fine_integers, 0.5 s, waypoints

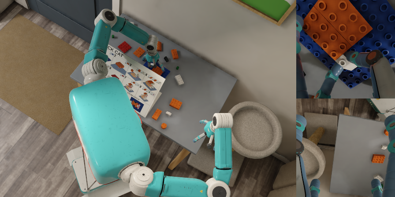R 441 -193 312, 0 0 -100, 0 100 0, 126, tips 0 -73 123, 72 0 123, 0 72 123, -72 0 123. L 444 381 24, 11 -17 -98, -85 -52 0, 8, tips 0 10 122, 76 0 122, 0 -12 121, -76 0 121. Base. Camera -139 -404 1732, 25 32 -92, 91 -40 11
44146,-19343,31206,6,-31409,-18,12610,0,-7260,12320,7241,0,12326,0,7242,12326,-7240,0,12327,44442,38122,2412,26474,-14801,2766,834,0,972,12157,7562,0,12154,0,-1202,12133,-7552,0,12146,0,0,0

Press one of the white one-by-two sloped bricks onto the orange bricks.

44278,-19251,31189,6,-31397,-2,12610,0,-7253,12323,8869,0,11413,0,7235,12329,-8868,0,11414,44362,38195,1080,26399,-14765,2766,0,0,-1738,9990,7526,0,12169,0,2499,8734,-7596,0,12174,-2,2,0
